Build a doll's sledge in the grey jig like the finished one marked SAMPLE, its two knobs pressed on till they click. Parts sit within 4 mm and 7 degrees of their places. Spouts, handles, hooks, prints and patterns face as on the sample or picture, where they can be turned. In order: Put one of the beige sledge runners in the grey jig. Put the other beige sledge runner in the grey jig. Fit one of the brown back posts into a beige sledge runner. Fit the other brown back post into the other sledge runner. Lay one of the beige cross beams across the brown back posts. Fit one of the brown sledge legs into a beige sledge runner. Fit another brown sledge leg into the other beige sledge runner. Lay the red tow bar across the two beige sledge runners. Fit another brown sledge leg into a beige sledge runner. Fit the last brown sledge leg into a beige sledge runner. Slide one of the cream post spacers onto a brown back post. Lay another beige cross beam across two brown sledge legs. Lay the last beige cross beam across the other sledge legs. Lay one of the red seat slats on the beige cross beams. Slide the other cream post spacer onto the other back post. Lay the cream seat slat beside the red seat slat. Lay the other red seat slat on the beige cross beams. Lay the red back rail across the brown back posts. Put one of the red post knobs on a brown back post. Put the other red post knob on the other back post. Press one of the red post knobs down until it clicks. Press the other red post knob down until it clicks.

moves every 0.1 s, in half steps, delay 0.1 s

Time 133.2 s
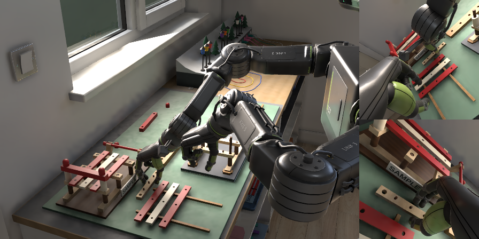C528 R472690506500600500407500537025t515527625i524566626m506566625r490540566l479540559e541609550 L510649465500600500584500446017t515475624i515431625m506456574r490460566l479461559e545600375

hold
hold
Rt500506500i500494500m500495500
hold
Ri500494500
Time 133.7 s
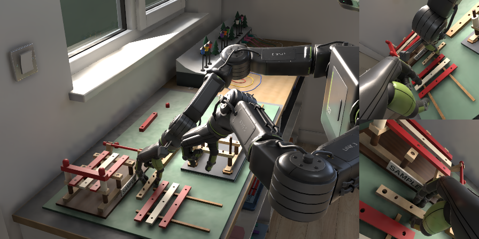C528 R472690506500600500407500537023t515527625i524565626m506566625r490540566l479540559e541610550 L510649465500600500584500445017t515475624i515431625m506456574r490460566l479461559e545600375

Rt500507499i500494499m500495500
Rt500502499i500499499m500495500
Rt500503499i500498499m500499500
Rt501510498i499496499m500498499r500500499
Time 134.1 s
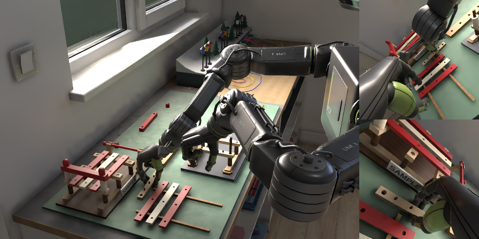C528 R472690506500600500407500537015t515530625i524560626m506560626r490540566l479540559e541610550 L510649465500600500584500446017t515475624i515431625m506456574r490460566l479461559e545600376

R502500502t501517495i499493498m500496497r500500497l500500498
Rt502521493i498491497m499493496
Rr500500497l501500497
Rt502519494i498490497m499492497r500500497
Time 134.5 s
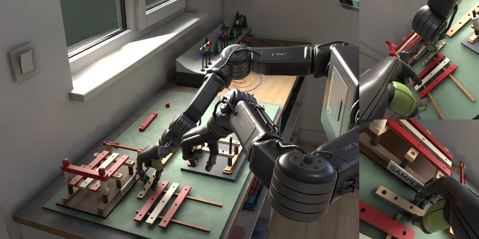C528 R472690506500600500407500537013t515532624i524560625m506560625r490540563l478540557e541610550 L510649465500600500584500446017t515475624i515431625m506456574r490460566l479461559e545600376

Rl501501498
Rr500500497l500500498
hold
R502496502r500501497l500500498
R502480502
R502456502m500492496r500501497l500501498
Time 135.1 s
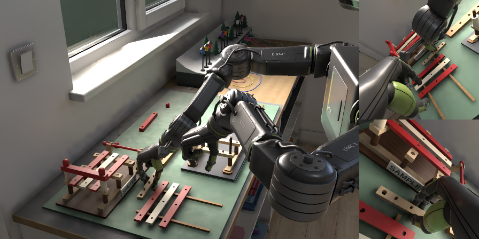C528 R472690506500600500407500537013t514532624i523559626m506560625r490540559l479540554e541610550 L510649465500600500584500446017t515475624i515431625m506456574r490460566l479461559e545600376

R502428502
R504410502
R504398500r500501499l500501499
R506392504500502500500
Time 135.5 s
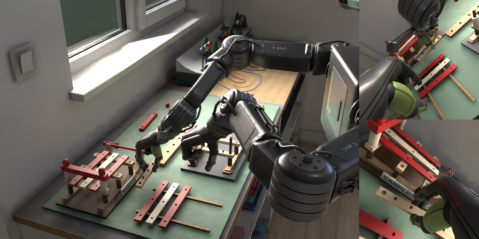C528 R472676506499600500407499537013t514532624i523560626m506560625r490541557l478541552e542602553 L510649465500600500584500445017t515475624i515431625m506456574r490460566l479461559e545600376

R518394514500510500500
R531408525500520500500
R545440535500528500500
R553472541500534500500
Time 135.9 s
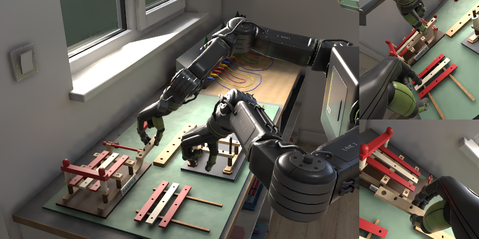C528 R475654509499600500411499545013t514532624i523560626m506560625r490542556l478542551e545589557 L510649465500600500584500446017t515475624i515431625m506456574r490460566l479461559e545600375

R555492545500538498500
R557502547500540498500
R557504545500538500500
R557504545500538500500
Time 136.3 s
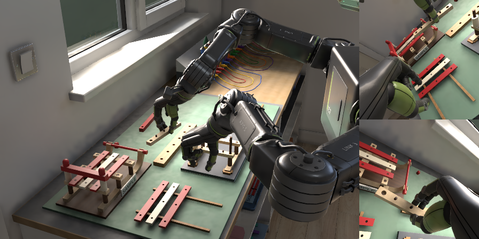C528 R487651518499600500426500567013t514532624i523560626m506560625r490542556l478542551e548585563 L510649465500600500584500445017t515475624i515431625m506456574r490460566l479461559e545600375

R557504547500538498500
R557504547500538498500
R555504545500538500500
R555504545500538500500e514492520
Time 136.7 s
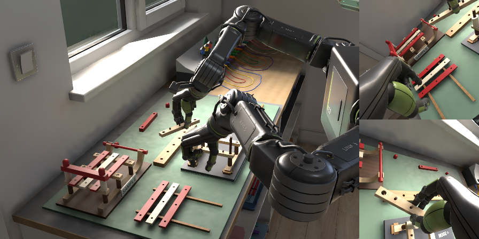C528 R500652527499600500448500586013t514532624i523560626m506560625r490542556l478542551e551584569 L510649465500600500584500445017t515475624i515431625m506456574r490460566l479461559e545600375

R557504545500538498500e518476516
R557504543500538498500e518478516
R555504543500538500500
R555504545500538500500e519488524
